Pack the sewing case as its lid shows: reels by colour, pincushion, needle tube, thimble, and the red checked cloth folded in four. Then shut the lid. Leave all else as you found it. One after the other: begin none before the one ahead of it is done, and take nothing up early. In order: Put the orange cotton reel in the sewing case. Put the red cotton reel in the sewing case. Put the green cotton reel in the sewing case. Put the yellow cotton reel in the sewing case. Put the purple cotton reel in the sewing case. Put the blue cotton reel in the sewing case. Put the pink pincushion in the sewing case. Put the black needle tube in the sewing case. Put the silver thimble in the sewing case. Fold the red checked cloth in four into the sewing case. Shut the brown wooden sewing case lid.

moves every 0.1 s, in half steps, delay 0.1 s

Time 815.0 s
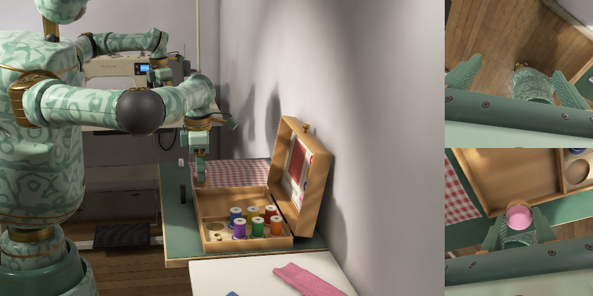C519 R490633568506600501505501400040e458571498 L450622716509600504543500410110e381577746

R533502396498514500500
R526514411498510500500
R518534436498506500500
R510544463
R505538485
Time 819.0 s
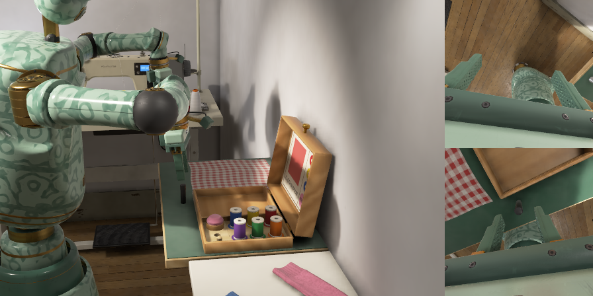C519 R475636586512599499495499400048e468574514 L450622716509600504543500410110e381577746

hold
R500514498500500500484
R500528500
R500536500
R498536500
R498528500
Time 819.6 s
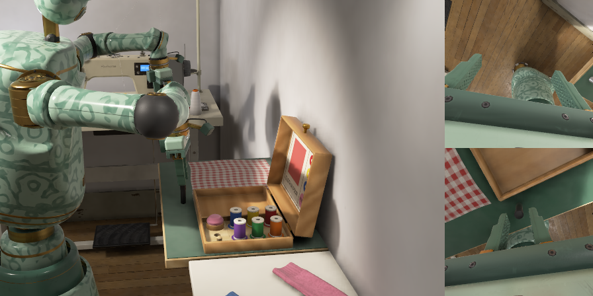C519 R475642586511599499495499400032e468578514 L450623716509600504543500410110e381577746

R500518500
hold
hold
R498498500
hold
R498500500500500500477
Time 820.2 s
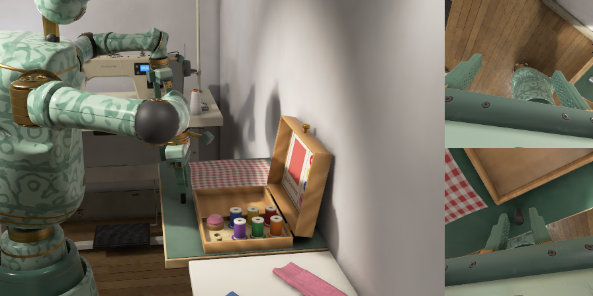C519 R475646586512599499495500400032e468579514 L450622716509600504543500410110e381577746

hold
hold
hold
R500496500
R500480500500500500495
